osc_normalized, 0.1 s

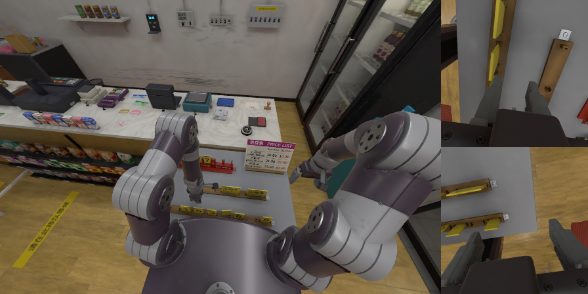R 344 -320 325, 1 0 -100, 0 -100 0, 94. L 286 151 147, 1 0 -100, 100 -1 1, 36. Base. Camera 17 8 915, 63 7 -78, 11 -99 0

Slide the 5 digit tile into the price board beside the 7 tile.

[0.000, 0.000, 0.000, 0.000, 0.000, 0.000, -1.00, -0.057, -0.006, -0.048, 0.000, 0.000, 0.000, 0.24, 0.000, 0.000, 0.000]
